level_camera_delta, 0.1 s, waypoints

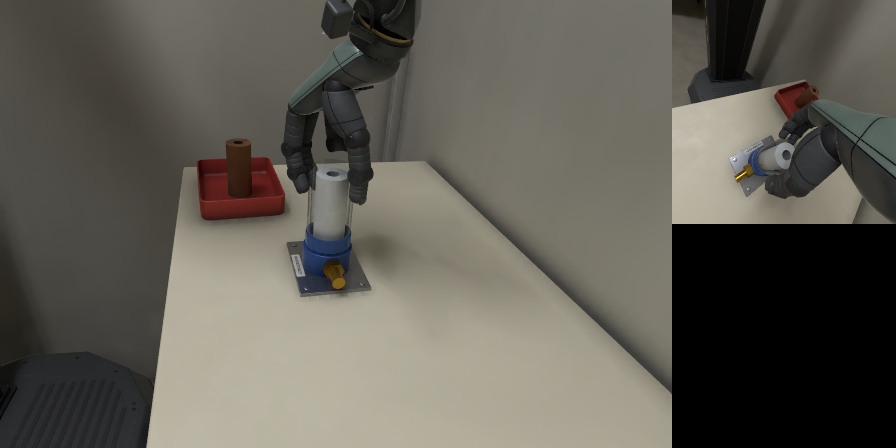R 10 225 499, 14 98 -15, -66 20 72, 68, tips 19 13 149, 31 99 150, 8 100 150, -13 49 80. Camera 346, 3 49 87, 100 -7 0

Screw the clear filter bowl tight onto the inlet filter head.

R500500500500500500493t500505500i500495500m500495500r500500499
